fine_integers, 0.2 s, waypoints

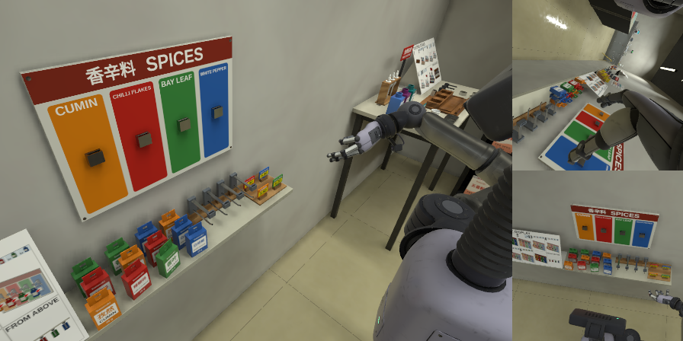R 318 -361 1108, 87 0 -50, 0 100 0, 81, tips 13 -11 103, 20 89 104, 5 90 105, -9 34 55. Base. Camera 207 363 1522, 35 -73 -58, -88 -46 4
31762,-36055,110775,1,20943,13,8060,1265,-1062,10321,1984,8890,10431,547,8964,10527,-860,3386,5520,0,0,0

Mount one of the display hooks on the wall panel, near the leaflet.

31747,-35980,107529,4,20953,18,8060,1251,-1033,10330,1992,8896,10429,554,8965,10527,-862,3386,5509,0,0,0
